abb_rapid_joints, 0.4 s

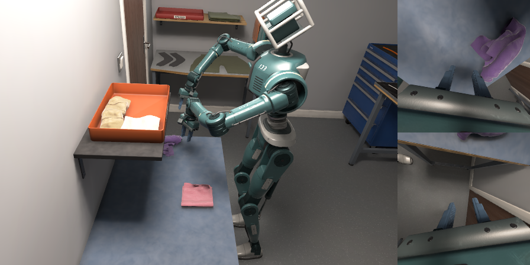R joints 91 56 -126 99 -106 41 -57, 480 -301 126, 27 9 -96, 91 31 28, 40. L joints 67 15 -93 87 -121 78 -65, 458 14 121, 15 0 -99, 63 -77 9, 41. Torso joints 492. Base. Camera 463 1308 1028, -5 -83 -56, -100 2 6
T_ROB_R: MoveAbsJ [90.8,56.5,-125.8,99.2,-106.5,40.9,-57.1], vmax, fine, tool0;
T_ROB_R: g_MoveTo 40.4;
T_ROB_L: MoveAbsJ [66.6,15.3,-92.7,87.0,-120.7,78.4,-64.7], vmax, fine, tool0;
T_ROB_L: g_MoveTo 40.6;
Set_torso [491.7];
Set_base [0.0,0.0,0.0];

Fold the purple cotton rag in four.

T_ROB_R: MoveAbsJ [87.2,61.1,-119.9,99.7,-95.1,39.8,-65.3], vmax, fine, tool0;
T_ROB_L: MoveAbsJ [65.3,14.1,-91.2,82.3,-120.8,78.1,-58.8], vmax, fine, tool0;
T_ROB_L: g_MoveTo 37.6;
Set_base [0.0,-0.1,0.0];
